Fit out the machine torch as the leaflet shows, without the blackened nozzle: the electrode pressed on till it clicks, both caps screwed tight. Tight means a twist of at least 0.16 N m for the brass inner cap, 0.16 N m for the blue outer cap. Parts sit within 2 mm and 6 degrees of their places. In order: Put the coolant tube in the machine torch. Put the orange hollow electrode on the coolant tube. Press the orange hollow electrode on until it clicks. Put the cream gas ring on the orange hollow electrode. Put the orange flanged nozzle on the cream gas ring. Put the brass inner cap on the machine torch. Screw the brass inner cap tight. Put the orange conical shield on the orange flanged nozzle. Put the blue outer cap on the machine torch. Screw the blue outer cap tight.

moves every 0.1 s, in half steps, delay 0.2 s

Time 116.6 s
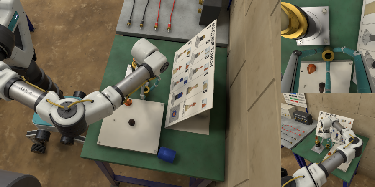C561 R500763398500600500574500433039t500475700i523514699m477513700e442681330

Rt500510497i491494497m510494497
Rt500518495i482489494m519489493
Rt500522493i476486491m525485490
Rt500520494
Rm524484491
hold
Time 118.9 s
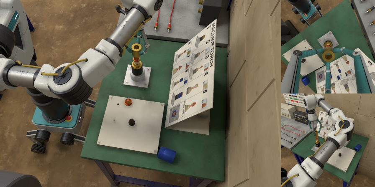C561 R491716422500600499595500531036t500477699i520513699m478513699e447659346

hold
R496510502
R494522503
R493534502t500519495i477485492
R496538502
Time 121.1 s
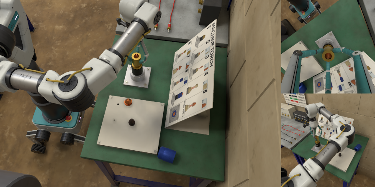C561 R490732422500600500595500531036t500477699i520512699m478513699e447666344

R497506503
hold
hold
R497500503500506500500
R497502503500514500500
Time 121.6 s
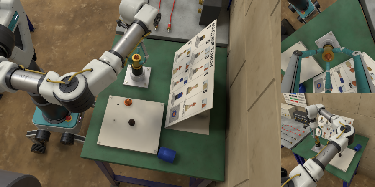C561 R490734422500600500595500531036t500477699i520512699m478512699e448667344

R497502503500540500500
R497502503500568500500
R499502504500598500500
R497502506500618500500
R497502506500630500500e500494503
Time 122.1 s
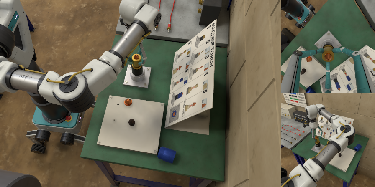C561 R490734422500600500600500506036t500477699i520512699m478512699e448667344

R497502506500634500500
R500500506500636500500
R500502506500636500500
R500502506500638500500e499488501
R500502506500638500500
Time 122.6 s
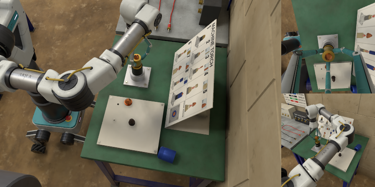C561 R491734422499600500557500418036t500477699i520513699m478513699e447665345

R500502506501638499500
R500500503500636500500t499518495i477485491
R500500503499636499500
R500502503499636499500
R500502503499638499500
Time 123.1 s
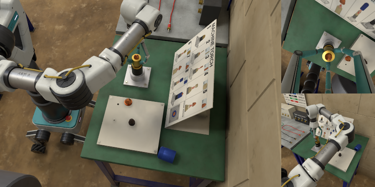C561 R491734422499600500472500404036t500478699i521513699m478513699e447663345

R500502503500638500500
R500502503500638500500e494482497
R500502503500636500500
R499500501499636499500
R499502501500636500500
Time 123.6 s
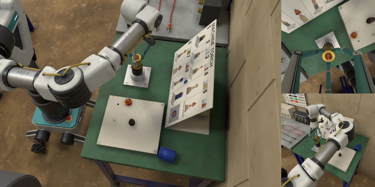C561 R491734421500600500402500480036t500478699i521512699m479514699e446659345

R499502501500636500500i475487491
R499502501500638500500
R497502503500638500500
R497502503499638499500
R497502503499636499500e493476502
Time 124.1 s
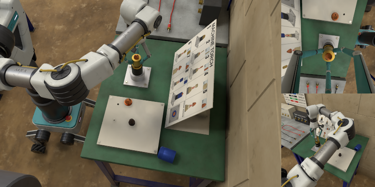C561 R491734421500600500429500570036t500477699i521512699m479513699e445656345

R497502503500634500500t500514497i481490494m517486494
R497502503500624500500t500505499i494497498m506495498
R497502503500602500500t500500499i501500500m500501500
R497502503500540500500t500499499i501501500m499501500
R497502503500474500500t500499500i501501500m499501500
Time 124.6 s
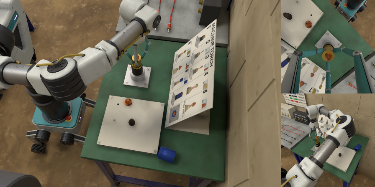C561 R491734421500600500505500600037t500476700i522512699m478513699e444651346

R497500503500414500500t500498500i502502500m498501500
R499498501500382500500t500495500i504502500m496502500
R499498501500366500500t500495500
R499498501500362500500m499500500
R497498503500360500500m500499500
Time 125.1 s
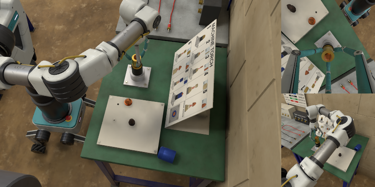C561 R491735421500600500471500596047t500471699i526515699m474516699e445653346

R497498503500360500500e504520496
R500498503500360500500
R500498503500360500500
R499498501500358500500
R499498501500358500500
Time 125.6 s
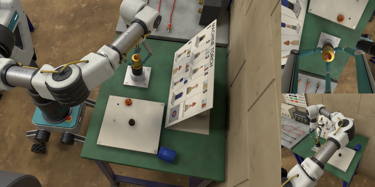C561 R491735421499600500401499516049t500469699i527515699m473515699e446658345

R497498503500358500500
R497498503500360500500e501516496
R499498504501360499500
R497498503501360499500
R499498501500360500500
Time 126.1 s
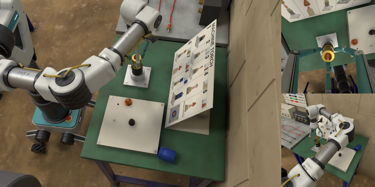C561 R491734421499600500435500424049t500469699i527515699m473515699e446662344

R499498501499360499500
R500498503500358500500
R499498504500358500500e501510499
R499498501500358500500
R499498501500360500500
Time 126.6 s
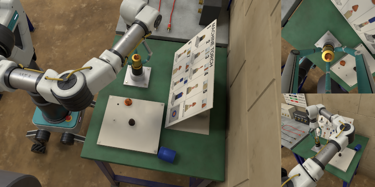C561 R491734422500600500521500402049t500469699i527515699m473515699e447664344

R497498503500360500500
R497498503500362500500t500502500i499499500m502499500
R499498504500372500500t500504500i497498500m504498500
R497498503500390500500t500504500
R499498501500428500500t500504500i497499500m504498500
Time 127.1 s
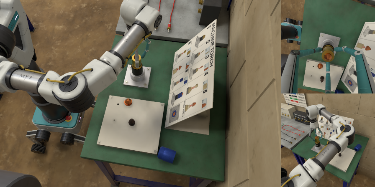C561 R491735422500600500597500474045t500471699i525514699m475514699e447667344

Rt500504500i497499500m504498500
R499498501499488499500t500499500i497499501m499500500
Rt500499500i497498501m499501500
Rt500507498i493496498m509496498
Rt500516496i484491494m519490494
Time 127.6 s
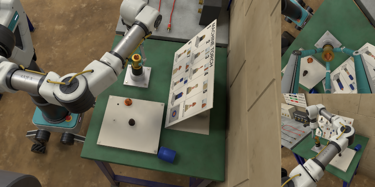C561 R491734422500600500600500506041t500473699i522513700m476513699e448668344

Rt500521494i477486491m525486491
R497498503500504500500t500514497i484490495m516490495
R497498503500530500500
R497498503500564500500e497492497
R500498503500598500500
R499498504500620500500
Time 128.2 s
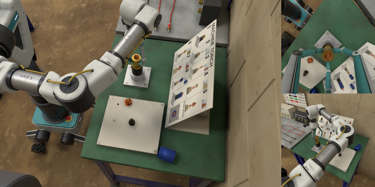C561 R491735421500600500600500497036t500475699i521512699m479513699e448667344

R499498504500632500500
R497498503500638500500
R497498503500638500500
R497498503500640500500e497488497
R499498504500640500500
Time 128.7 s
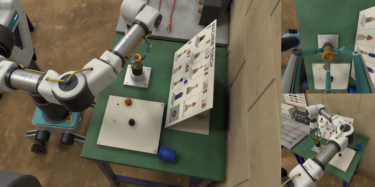C561 R491735421499600500561500421036t500476699i521513699m479513699e447665344

R500498503499640499500
R499498504499638499500
R497498503499638499500
R499498501501640499500t500513496i483489494m517488494
R499498501500640500500t500515496i480487493m519486493
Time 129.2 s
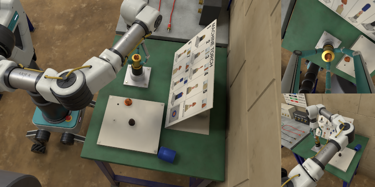C561 R491735422500600500466500406036t500476699i521513699m479513699e447663345

R499498501500640500500t500512496i484490494m516488494e496482499
R499498504500640500500
R499498504500640500500
R497498503500640500500t500512497
R499498501500638500500i483490494m515489495
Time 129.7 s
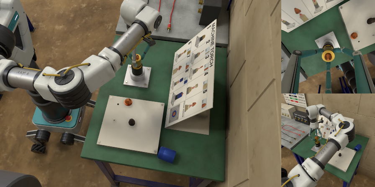C561 R491735422500600500402500479036t500476699i522513699m480513699e446659345

R499498501499638499500
R499498501499640499500i483491494
R499498504500640500500e496480504
R500498503500640500500
R499498501500636500500t500509497i487493496m511491496
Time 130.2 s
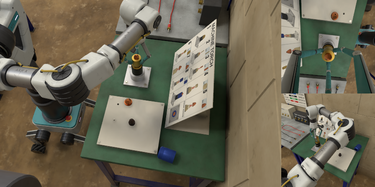C561 R491735422500600500430500571036t500476699i522512699m480513699e445656345

R497498503500626500500t500503499i495498499m504497499
R499498501500604500500t500499500i500501500m499500500
R499498501500542500500i501501500m499501500
R497498503500478500500t500499500i501501500m498501500
R497498503500422500500t500498500i502501500m498501500
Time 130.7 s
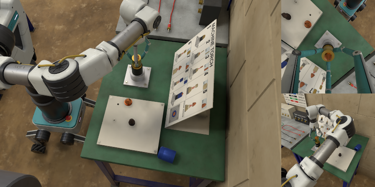C561 R491735421500600500511500599039t500474699i523513699m479514699e444652346

R497498503500390500500t500497500i502502500m498501500
R499498501500374500500i502501500e504518496
R499498501500370500500i501501500m498501500
R499498501500370500500m497500500
R497498503499370499500t500499500i501501500
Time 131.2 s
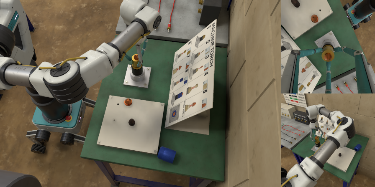C561 R491735422500600500460500592045t500470699i525515699m476515699e445655345

R499498501499368499500
R497498503500368500500i501500500
R499498501500368500500
R499498501500368500500
R497500503500368500500
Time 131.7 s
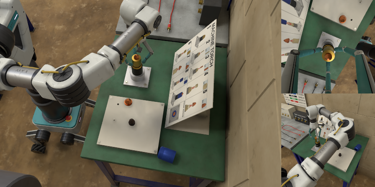C561 R491735422500600500401500512049t500469699i527515699m474515699e446659345

R497498503500370500500e503510500
R497498503500370500500
R499498501500370500500
R499498501500368500500
R499498501500368500500
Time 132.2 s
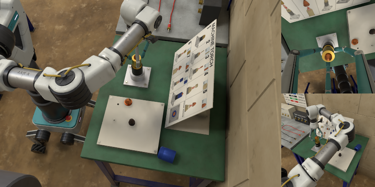C561 R491735422499600500433500426049t500469699i527515699m474515699e447662344

R497498503500368500500
R497498503500368500500
R497496503500368500500
R497498503500368500500
R499498501500370500500e500508497
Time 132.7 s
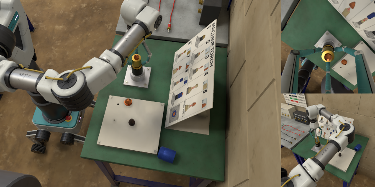C561 R491735422499600500522500402049t500469699i527515699m474515699e447665344

R500498503500370500500
R499498501500370500500
R497498503500370500500t500501500i498499500m502499500
R497498503500380500500t500504500i496498500m504498500
R497498503500398500500i496498500
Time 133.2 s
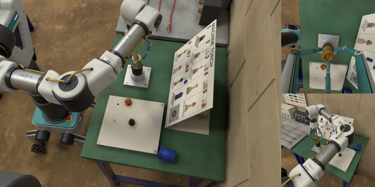C561 R491735422500600500592500461049t500469699i527515699m474515699e447667344

R497498503500432500500t500504500i496498500m504498500
Rt500503500i496498500m504498500
Rt500499500i496498500m499500500
Rt500502500i497498499m504498499
Rt500510498i488492496m514493496
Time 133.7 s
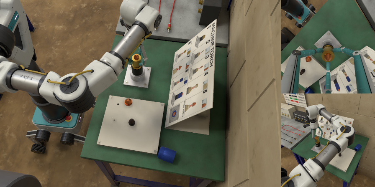C561 R491735422500600500599500515039t500474699i522513699m477513699e448668344

Rt500517495i479487492m522488492
R499498501500516500500m521488493
R499498501500544500500t500512497i484490495m516490495
R499498501500578500500
R499498501500604500500i483491494e497488497
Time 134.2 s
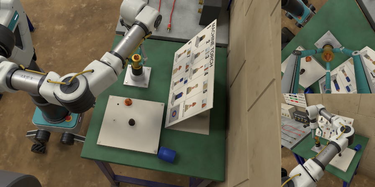C561 R491735422500600500600500508036t500475699i520511699m479513699e448668344

R499498501500620500500i483492494
R497498503499628499500
R497498503499632499500
R497498503500632500500
R497498503500632500500
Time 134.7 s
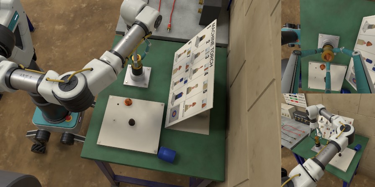C561 R491735422500600500573500431036t500475699i520512699m479513699e447666344

R497498503500632500500
R497498503500632500500
R497498503500632500500e496488496
R497498503500632500500t500512497i482490494m517487494
R497498503500632500500t500511497i483491495m515488495
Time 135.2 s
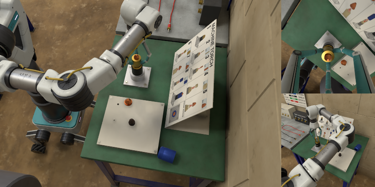C561 R491735421499600500486500401036t500476699i520512699m479513699e447664344

R497498503499632499500t500512497i481491494m516487494
R499498504499632499500t500514496i479489493m519486493
R499498504500632500500t500516495i477488492m522485492
R499498504500632500500t500514496i479489493m519486493
R499498504500632500500t500516496i476488492m521485492
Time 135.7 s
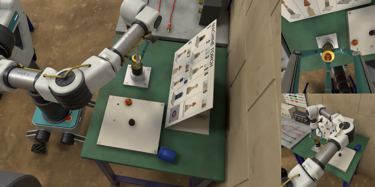C561 R491735421500600500411500454036t500476698i520512699m479513699e446661344

R499498504500632500500t500517495i475487491m523484491
R499498504499632499500e496480502
R499498504499632499500
R499498504499632499500
R499498504501632499500
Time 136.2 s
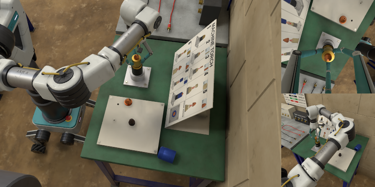C561 R491735421500600500411500546036t500476698i520512699m479513699e446658345

R499498504501632499500e493478499
R500498503501632499500
R500498503500624500500t500509498i487494497m511492497
R500498503500612500500t500501500i500500501m501500500
R500498503t500499500i501501500m499501500
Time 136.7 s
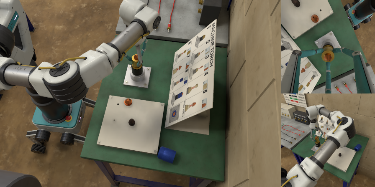C561 R491735422500600500486500599036t500475698i520512699m479513699e445653346

R500498503500506500500t500499500i501501500m498500500
R500498503500442500500t500498500i501501499m498500500
R499498501500398500500t500498500i501502500m498501500
R499498501500376500500t500498500m498501500
R499498501500368500500i501501500
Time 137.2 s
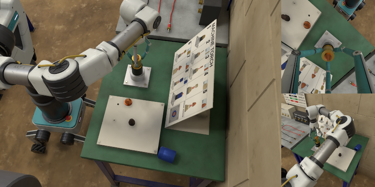C561 R491735422500600500495500600042t500472699i523514699m477514699e445653346

R497498503500366500500i502501500m499501500
R497498503499364499500i503501500m498501500
R497498503499364499500t500499500
R497498503500364500500e504514498
R499498501500364500500
